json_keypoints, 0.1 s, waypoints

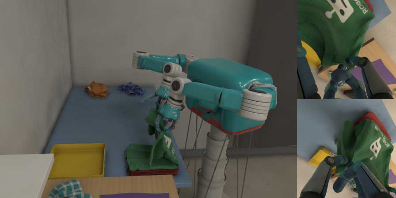R 396 -33 236, 33 1 -94, 33 93 13, 1, tips 0 -5 121, -17 0 79, 0 9 123, -98 0 106. L 474 151 234, 28 -10 -95, -89 34 -30, 1, tips 0 6 122, 99 0 106, 0 -8 122, 17 0 79. Base. Camera 990 983 786, -43 -82 -38, -89 45 4
{"right": {"points": [356.7, -34.6, 349.6, 392.8, -43.1, 235.1, 399.6, -23.9, 237.6], "thumb": [0.0, -4.8, 121.1], "index": [-17.3, 0.0, 78.9], "middle": [0.0, 9.2, 123.2], "ring": [-98.0, 0.0, 106.4]}, "left": {"points": [440.1, 162.6, 349.0, 464.3, 154.1, 231.3, 483.5, 146.9, 237.7], "thumb": [0.0, 6.5, 121.9], "index": [98.5, 0.0, 105.9], "middle": [0.0, -8.3, 122.2], "ring": [17.1, 0.0, 78.9]}, "base": [0.0, 0.0, 0.000]}

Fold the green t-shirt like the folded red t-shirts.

{"right": {"points": [359.2, -28.0, 391.3, 402.9, -46.6, 280.6, 409.6, -27.8, 281.9], "thumb": [0.0, 2.7, 116.4], "index": [-17.3, 0.0, 79.5], "middle": [0.0, 2.4, 120.0], "ring": [-97.8, 0.0, 106.4]}, "left": {"points": [439.1, 162.4, 391.1, 474.4, 149.9, 276.6, 491.6, 143.4, 284.4], "thumb": [0.0, 1.6, 119.6], "index": [97.9, 0.0, 105.7], "middle": [0.0, 0.9, 117.1], "ring": [17.1, 0.0, 79.5]}, "base": [-0.6, 0.0, 0.000]}
